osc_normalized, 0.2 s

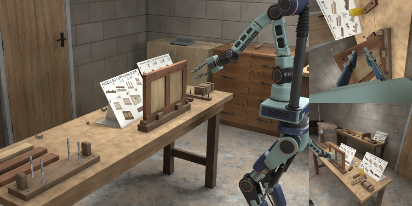R 579 71 261, 84 6 -53, -54 -1 -84, 28. Base. Camera -662 2290 905, 55 -77 -32, -82 -58 0

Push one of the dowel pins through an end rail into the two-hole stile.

[0.005, -0.253, -0.103, 0.004, 0.217, 0.011, 0.59, 0.000, 0.000, 0.000]
